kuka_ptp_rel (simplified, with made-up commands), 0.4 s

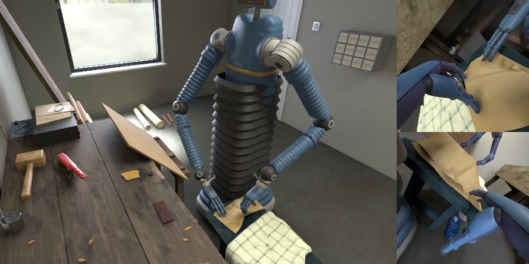R joints 33 15 -108 67 -19 3 56, 331 132 325, -2 23 -97, 9 97 23, 116, tips 16 -20 141, 26 153 119, 4 172 118, -16 157 118. L joints -40 14 2 109 8 -31 6, 242 344 455, 1 0 -100, -100 -1 -1, 75, tips 15 3 142, 23 -86 142, 6 -87 142, -10 -87 137. Torso joints 446. Camera 1142 1066 1569, -51 -71 -48, -81 58 1

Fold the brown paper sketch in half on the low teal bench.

L: PTP_REL {A1 0.87, A2 0.13, A3 -0.50, A4 -4.28, A5 0.24, A6 3.66, A7 -0.30}
L: GRIP(74.8)
